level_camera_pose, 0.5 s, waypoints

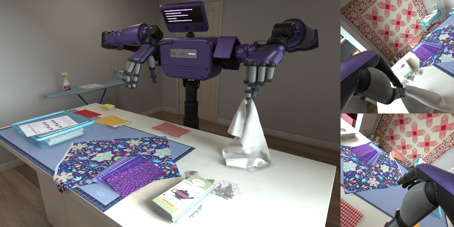R -171 284 1467, 0 100 0, -62 0 -79, 168, tips 26 -18 216, 37 182 218, 7 183 219, -22 184 213, -49 181 180. L 365 263 1036, -13 99 -11, 73 17 66, 0, tips 26 -68 218, 30 -91 220, 11 -79 110, -18 -75 98, -39 -73 89. Camera 591, -1 32 95, 100 2 0
R457571617500600500438500421168t500500500i500500500m500500500r500500500l500500500 L591566509487599489573517566000t500500500i500500500m500500500r500500500l500500500

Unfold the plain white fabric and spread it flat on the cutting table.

L589546510487598488573518566000t503467487i505534486r500499500l501500500
